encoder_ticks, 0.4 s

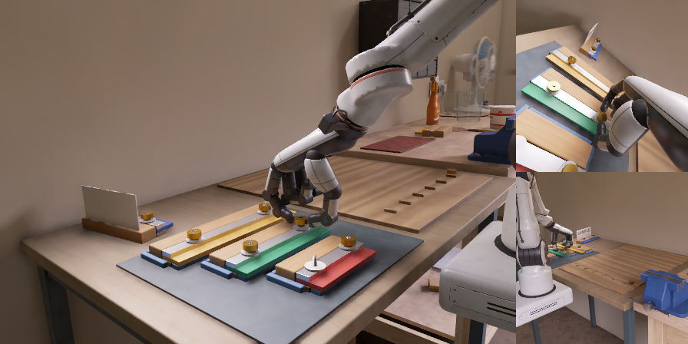R joints -52 -11 139 -63 45 77, 412 271 35, 0 -1 -100, 100 0 0, 13, tips 21 42 154, 28 90 156, 9 63 99, -14 58 88, -31 57 80. Torso joints 435. Camera -38 858 317, 67 -71 -24, -73 -68 -4
1460,1924,3627,1333,2559,2927,13,21,42,154,28,90,156,9,63,99,-14,58,88,-31,57,80,435

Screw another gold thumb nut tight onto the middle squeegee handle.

1460,1924,3627,1333,2560,2927,0,10,54,153,39,78,155,9,63,98,-14,58,88,-30,57,80,435
